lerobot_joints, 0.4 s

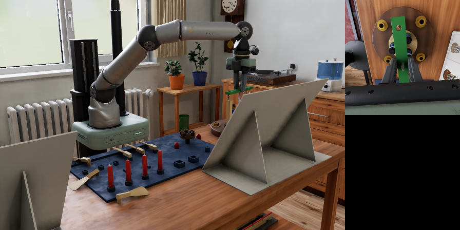R joints -9 47 54 60 -35 89 -42, 558 347 188, -1 0 -100, 100 9 -1, 21. Torso joints 436. Base. Camera 1387 -678 431, -75 61 -26, 63 77 -1
{"j1.pos": -8.6, "j2.pos": 46.7, "j3.pos": 53.6, "j4.pos": 59.6, "j5.pos": -35.5, "j6.pos": 88.9, "j7.pos": -42.3, "grip.pos": 19, "t1.pos": 435.6, "forward.pos": 0.0, "left.pos": 0.0, "turn_left.pos": 0.0}

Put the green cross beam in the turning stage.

{"j1.pos": -8.3, "j2.pos": 46.9, "j3.pos": 53.4, "j4.pos": 61.1, "j5.pos": -35.5, "j6.pos": 87.4, "j7.pos": -41.9, "grip.pos": 0, "t1.pos": 435.6, "forward.pos": 0.0, "left.pos": 0.1, "turn_left.pos": 0.0}
